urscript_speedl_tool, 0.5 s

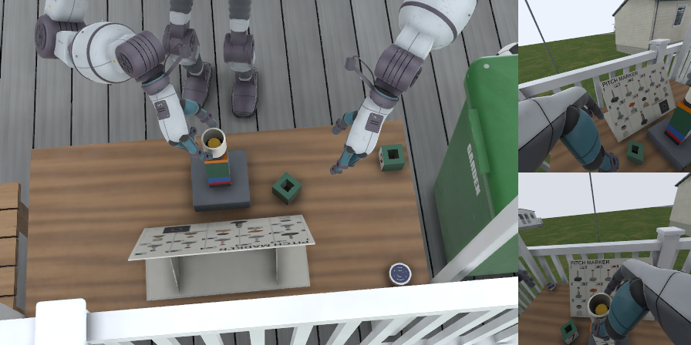R -130 1502 662, 59 81 -5, -9 0 -100, 38, tips 23 18 154, 22 97 155, 9 55 80. L 171 1530 648, -40 91 3, 9 0 100, 54, tips 22 -8 153, 21 -109 155, 8 -54 93. Camera 1804, -1 93 36, 100 1 0

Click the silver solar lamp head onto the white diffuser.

speedl(in_tool([-0.065, 0.005, -0.132, 0.00, 0.00, 0.00]), a=5) # right
rq_move(152) # right
set_thumb([-0.003, -0.007, 0.000]) # right
set_index([-0.001, 0.008, 0.000]) # right
set_middle([0.000, -0.002, 0.019]) # right
speedl(in_tool([-0.134, -0.086, 0.049, 0.30, 0.12, -0.63]), a=5) # left
rq_move(150) # left
set_thumb([0.000, -0.002, 0.000]) # left
set_index([0.000, 0.005, 0.000]) # left
set_middle([0.001, 0.000, 0.000]) # left
